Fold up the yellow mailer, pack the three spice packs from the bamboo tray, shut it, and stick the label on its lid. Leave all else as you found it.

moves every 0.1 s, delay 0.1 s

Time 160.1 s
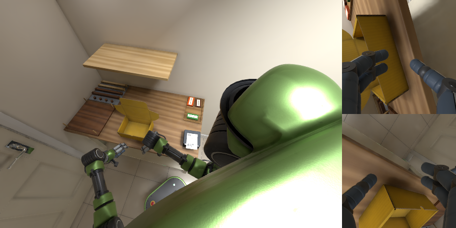C557 R465708316456590496422460451076t500453646i512546647m488546647e550656266 L418711314549561562453579460033t500526646i512476647m488476647e445656214 E463556

R542496546501511493500m500509499 L487500489
R541496547502511492500 L494500494
R541497547502511492500
R540498547502511492500
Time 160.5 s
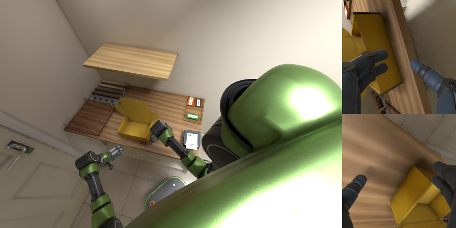C557 R479707333463593502414467461101t500440646i512559647m488558647e547656264 L413711311549561562453579460033t500526646i512475647m488475647e444656213 E463556

R541499547501512492500
R541499547501512492500
R542500546501512492500
R544500544501513492500
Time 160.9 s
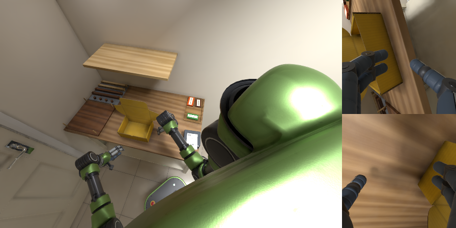C557 R493706349472596507407475473101t500440646i512559647m488558647e541656268 L413712311549561562453579460033t500526646i512475647m488475647e444656213 E463556

R547502541501513491500
R547503537501514492500
R544503531501513493500
R539503524501511494500
